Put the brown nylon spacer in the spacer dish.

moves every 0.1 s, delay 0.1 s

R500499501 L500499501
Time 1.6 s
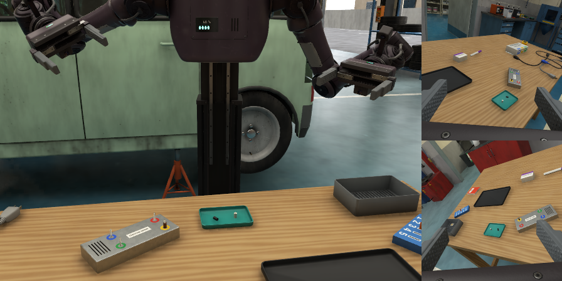C518 R433519455570532436429542443110e385517573 L571536452432516429427487567110e598551568

L496501499
L490504496500500499497
L481508491501500498500
R501500501 L471511486502500497485
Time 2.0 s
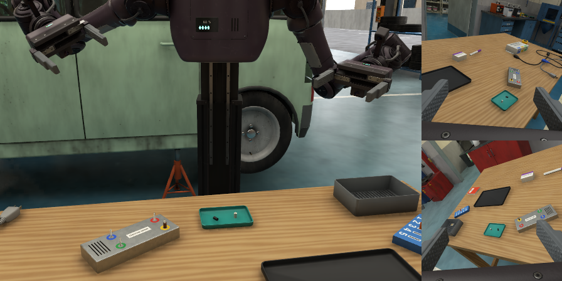C518 R433519455570532436429542443110e385517573 L568537450432517429427488567107e598551567

L463514483503500496500
L459515481504500495484e493508478
L456515480504500494500e492508474
L455515480504500493484e491508471
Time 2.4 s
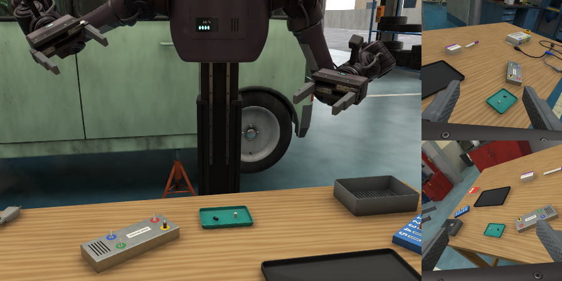C518 R433519455570532436429542443110e385517573 L550544442433525430426489567077e596554560

L456515480505500493500e489507468
L456515480505500493484e487506466
L456515480505500492500e484505465
L456516480505500492484e480504464
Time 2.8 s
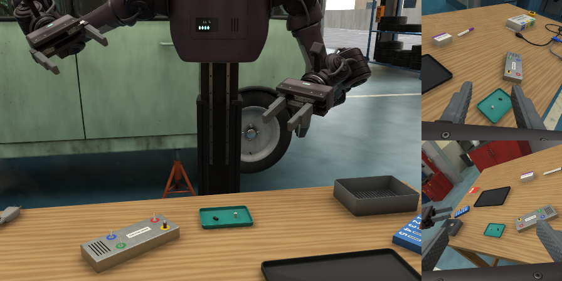C518 R433519455570532436429542443110e385517573 L530551432436537433426493567047e591557547

L456516480505500492500e478502465
L457516480505500493487e476500465
L458517480505500493500e475498467
L458518479505500493500e474496468
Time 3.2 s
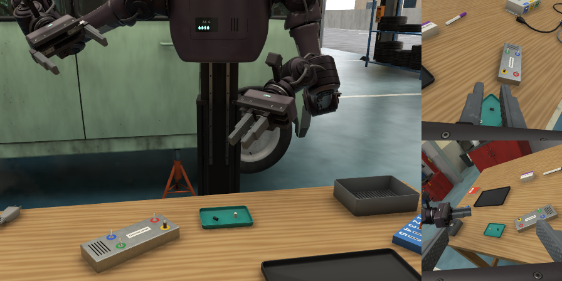C518 R433519455570532436429542443110e385517573 L513557424440548436425496567020e582558532

L458520479505500494500e475494469
L459523479504500495500e476492470
L464524480503500495500e480490472
L470524481502500496500e489487471
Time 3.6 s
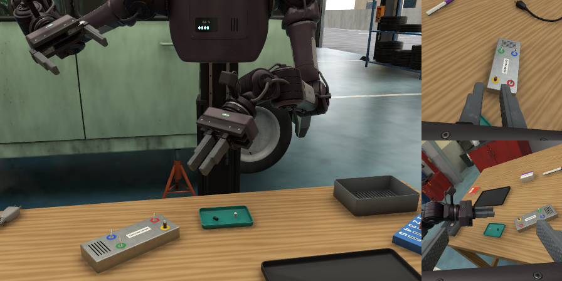C518 R433519455570532436429542443110e385517573 L491568413446559440426499567020e571556518

L479522485501500498500e492488477
L488518489e495491485
L494510495e498494491
L499503499e500497495
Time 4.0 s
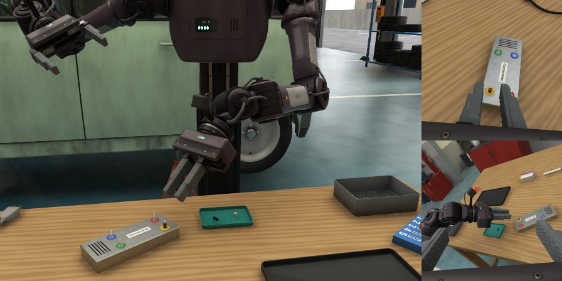C518 R433519455570532436429542443110e385517573 L483577407448562442426500567020e567551509

hold
hold
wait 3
L502499502
hold
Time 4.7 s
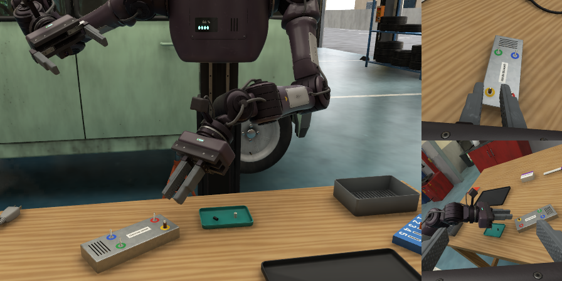C518 R433519455570532436429542443110e385517573 L483578406448562441426500567020e567550508

hold
hold
L499501498
L497505495
L494509493
